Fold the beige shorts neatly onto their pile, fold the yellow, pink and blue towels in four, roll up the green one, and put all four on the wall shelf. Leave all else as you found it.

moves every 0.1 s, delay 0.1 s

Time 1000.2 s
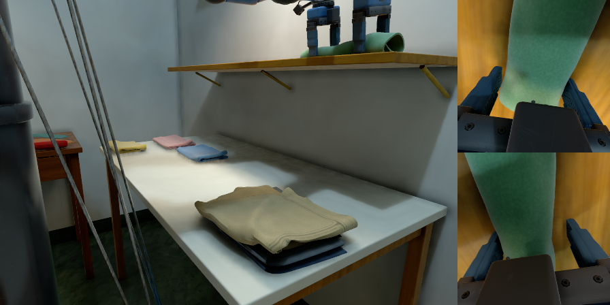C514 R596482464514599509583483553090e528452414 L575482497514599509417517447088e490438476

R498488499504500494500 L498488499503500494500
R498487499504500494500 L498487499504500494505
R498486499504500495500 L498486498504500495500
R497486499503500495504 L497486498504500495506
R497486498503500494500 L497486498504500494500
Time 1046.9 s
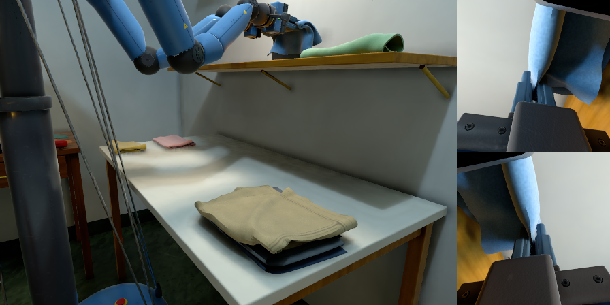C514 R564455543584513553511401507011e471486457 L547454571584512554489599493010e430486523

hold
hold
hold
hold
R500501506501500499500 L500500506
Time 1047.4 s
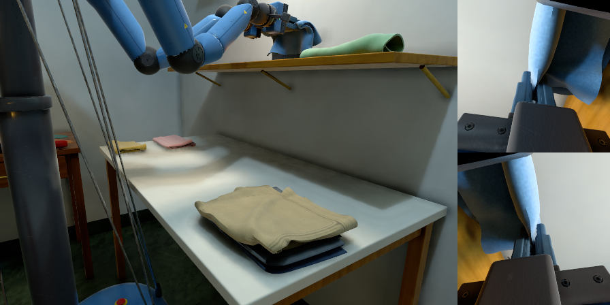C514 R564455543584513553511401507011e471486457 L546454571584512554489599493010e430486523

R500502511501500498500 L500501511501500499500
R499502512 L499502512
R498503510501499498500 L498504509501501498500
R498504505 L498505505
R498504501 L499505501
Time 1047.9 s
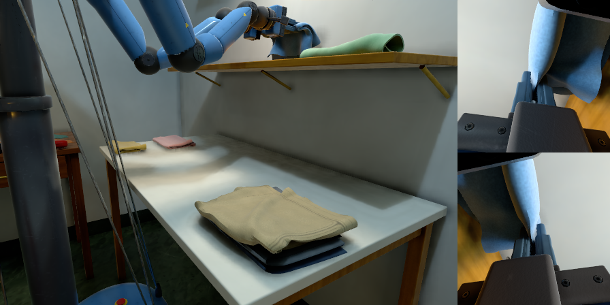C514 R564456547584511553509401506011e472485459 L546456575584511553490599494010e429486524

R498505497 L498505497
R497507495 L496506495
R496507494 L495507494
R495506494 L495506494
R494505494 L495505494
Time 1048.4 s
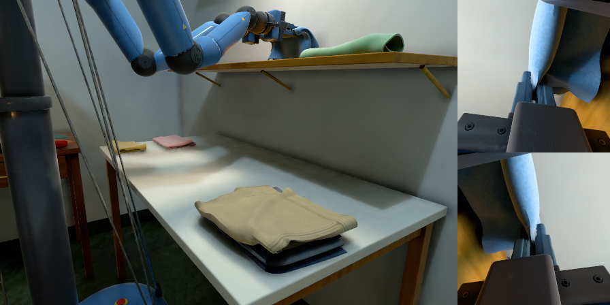C514 R563460546584511554509401506011e470487457 L545459574584511553491599494010e426488523

R494504493 L494504494
R494503493 L493503493
R494502492 L493502492
R493502492 L493503492
R493502492 L493502492
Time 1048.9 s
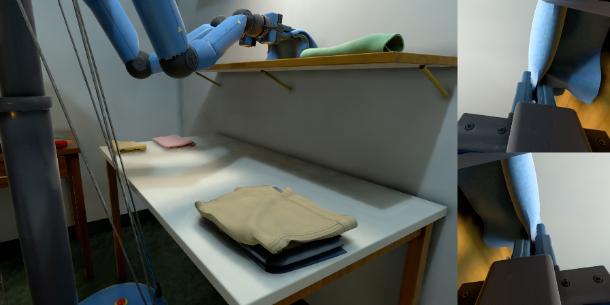C514 R560462543584510554509401506011e467489453 L542462571584511553491599494010e422490521

R492503492 L493502492
R492503492 L492503493
R493503492500500500500 L492503493500500500500
R493503493 L492503492
R492503493500501501500 L492503492500500501500
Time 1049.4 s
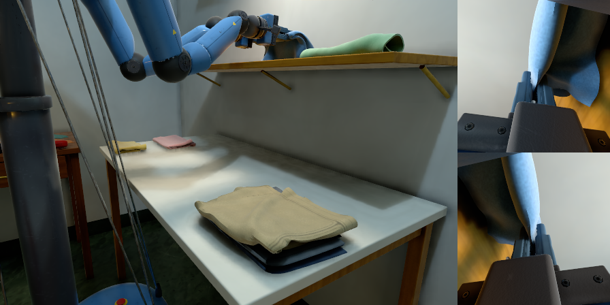C514 R556464538584511554509401506011e463492449 L538464567584511553491599494010e418492519

R492504492499501501500 L492502493
R492503492 L492503493499500501500
R492503493500500500500 L492503494
R495501496500500500500 L495501496
hold
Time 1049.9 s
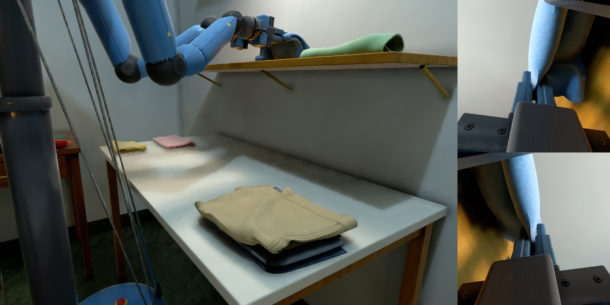C514 R551466535584513553511401507011e460493445 L534466563584514553488599493010e414493518

R500499500500500500500 L500500500
hold
hold
hold
hold
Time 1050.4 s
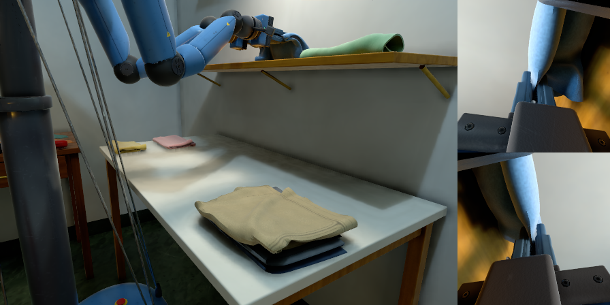C514 R551466534584514553512401507011e460493445 L533466562584514553488599493010e414494517

R496501496499500501500 L496501496499500501500
R493503493498500503500 L492503492498500503500
R491504492497500504500 L491504491498499504500
R491505492497500504500 L491504492498499504500
R492505492497500504500 L492504493498500504500
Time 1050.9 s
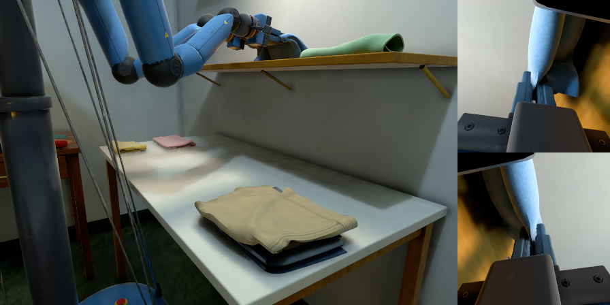C514 R548468532583519552516402510011e459494443 L530468559583519553484598490010e412494517

R492505493497500504500 L492505493497500504500
R492505493497500505500 L493506493497500505500
R493506493497500505500 L493506493497500505500
R493507494497500505500 L492506494496500505500
R492507494496500506500 L492507494496500506500
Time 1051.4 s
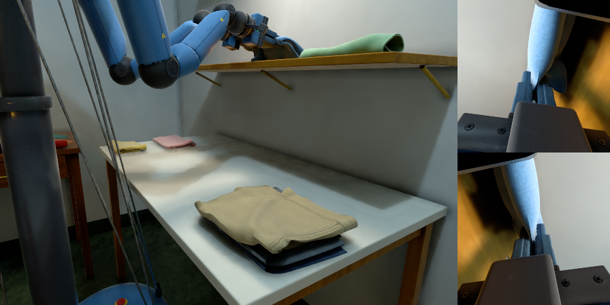C514 R544471528581528551524404515010e457495441 L526470556581528552476596485010e411495516

R492507494495500507500 L492508494496500507500
R493508495496500507500 L493508494495500507500
R493508495496500507500 L493509495495500507500
R493509495496500507500 L493509495496500507500
R493508495496500507500 L493508495496500507500
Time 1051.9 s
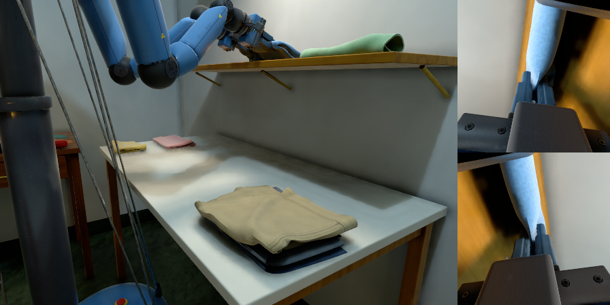C514 R540475525577541549535409522010e457495441 L522475553577541549465591478010e411495515

R493508495495500507500 L494508496496500507500
R494508496495500507500 L494508496495500507500
R494508496495500507500 L494509496495500507500
R494509496495500507500 L494509497495500508500
R494509496495500508500 L494509496495500508500
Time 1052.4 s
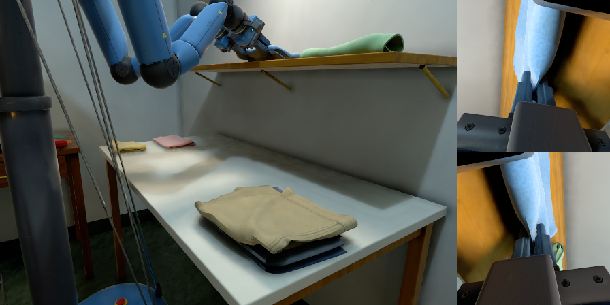C514 R536480522571554545545416529010e458495442 L518480550571554545454584471010e412494515

R495509496495500508500 L494508496495500508500
R495507497496500507500 L495507497495500507500
R497504498497500505500 L497505498497500505500
hold
L499501500499499501500
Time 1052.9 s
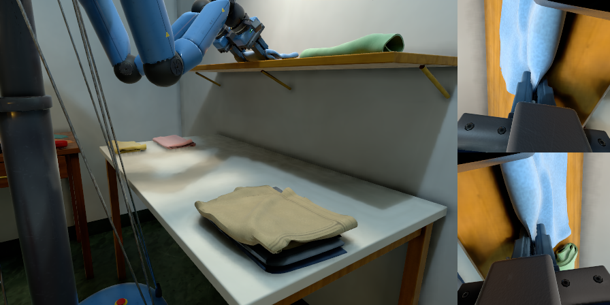C514 R534483521565564542554423535010e459494444 L516483549565564541446577466010e415493516

hold
hold
R499501499498501504505 L499500500498500504505
R499501499496501506510 L499500499496500506510
R499500500495500507503 L499500499495500507503
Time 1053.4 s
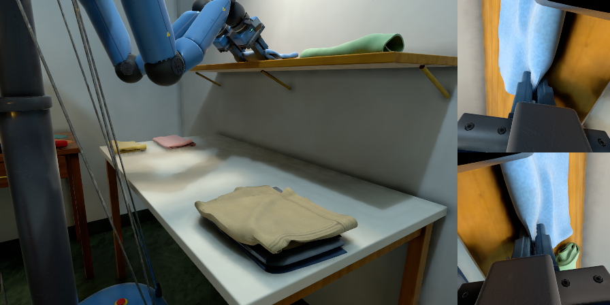C514 R534483521563567540557426536013e460493445 L516483549563567540444575464010e416493516

R499499500495500507500 L499500499495501508510
R499499499495500507497 L498500499495501508500
R498499499496500507506 L498499499495500508512
R497499499496500507500 L497499499495500507500
R497499498496500507519 L498498498496500506507
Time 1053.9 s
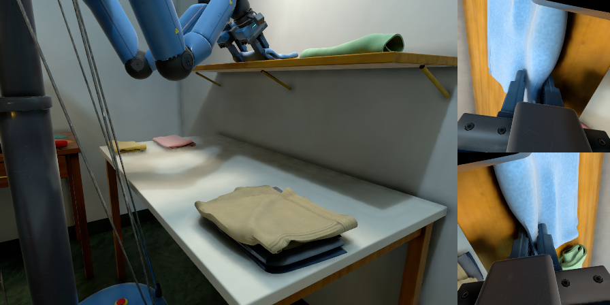C514 R533483520553577534565437541014e465490451 L515483548553578534434563459026e423490518

R497499498497500505500 L498498498497500505500
R498498499498500503513 L498498498498500503507
R497498498498500502500 L497499498499500502500
R496499497498501502506 L496498498499500502506
R495498497499501502500 L495498497499500502500
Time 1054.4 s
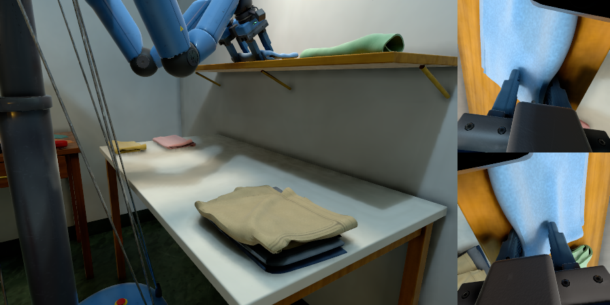C514 R532482519548583530570444544045e468488455 L514482547547583530430556456046e427488519

R495498497499500502508 L495498497498500502507
R495497497 L495498497
R494497496500500501507 L494497496500500501508
R491497494500500500500 L491497494501500500500
R488496493501500499508 L489496492501500499507
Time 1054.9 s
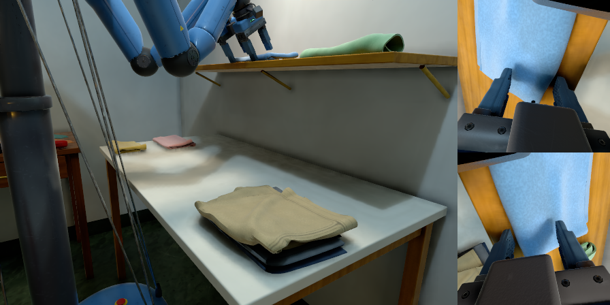C514 R529481518545584529572446545061e468488455 L511481546545584529428554455061e428487519

R487495492501500498500 L487495492501500498500
R488494492501500498506 L487494493501500498507
R492494494501500498500 L491494495501500498500
R496494497501500498500 L496493497501500498500
R499492499501500498500 L499492499501500498500
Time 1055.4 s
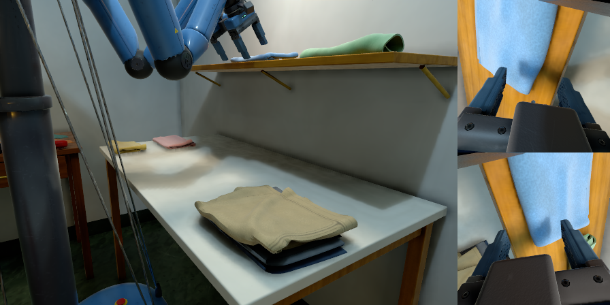C514 R523478514549582530570443543075e464490452 L505478542548582530431557456075e424490517

R501490499502500498500 L500491501502500498500
R502488499502500497500 L500489503502500498500
R503487498502500497504 L499486504502500497503
R503485497502500497500 L498485504502500497500
R504484496501500497505 L498484505502500497505
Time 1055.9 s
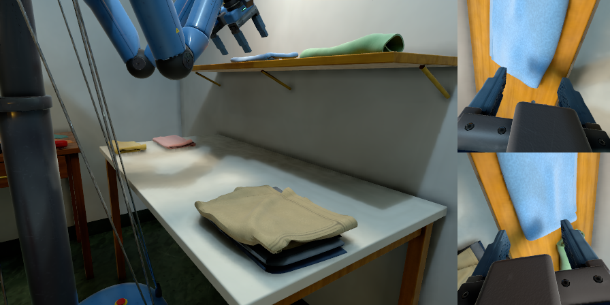C514 R524472513552578533567438541075e465490453 L505472543552579533433562458075e425489517

R505483496501500497500 L499482506502500497500
R506483497502500498500 L500483506501500498500
R504489498 L500490504501500499500
R502497499500500499500
R500500500
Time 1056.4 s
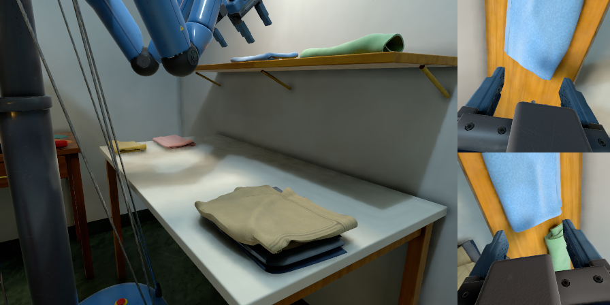C514 R526465511555576535564435540080e468488456 L504465546555576535436565460080e428487518

L499499500
hold
hold
hold
hold
hold
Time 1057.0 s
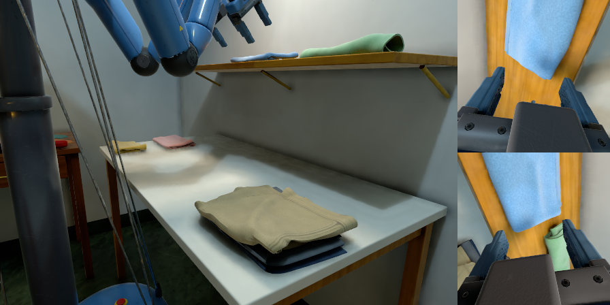C514 R526465512556575535564434540080e468488455 L504465546555576535436565460080e428487518

B499501500
B498504500
R499499500 B495508500
B492513500
B489518500
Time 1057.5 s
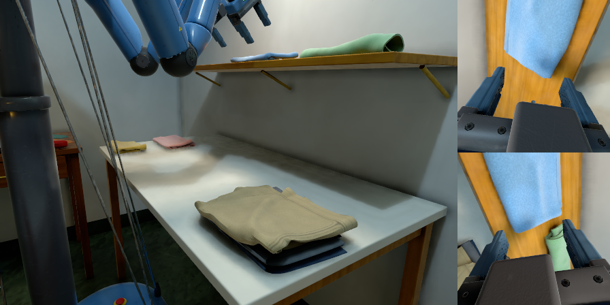C514 R525465512556575535564434540080e466488456 L503465546555576535435565460080e426487519

B487522500
B485526500
B483529500
B481533500
B479535500
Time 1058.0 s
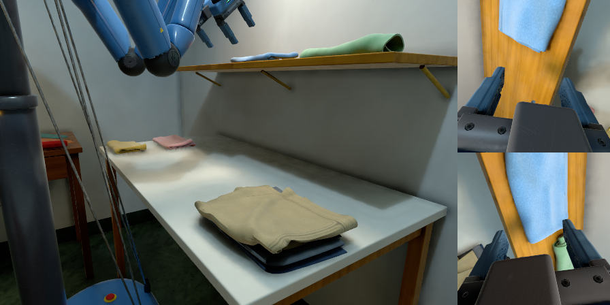C514 R511465519556575535564434540080e453488463 L489465553555576535436565460080e413487526

B477538500
B475541500
B474543500
B474544500
B473545500
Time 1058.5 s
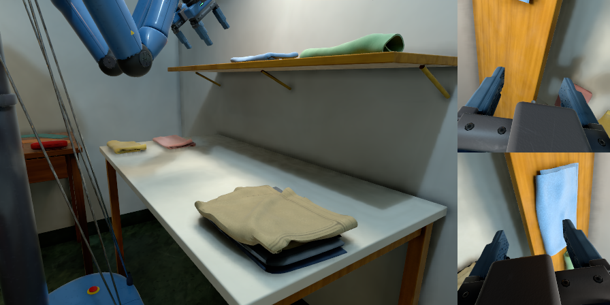C514 R489465530556575535564434540080e430488474 L467465564555576535436565460080e391487537

B472546499
B472546499
B473546500
B473545500
L500500500 B474544500
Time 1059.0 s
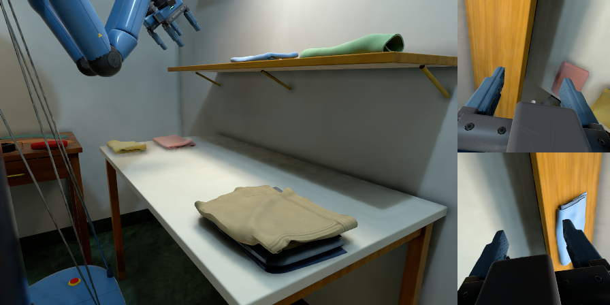C514 R465465542556575535564434540080e404488487 L443465576555576535436565460080e365487550

B475543500
B476541500
B477538500
B479535500
B481532500
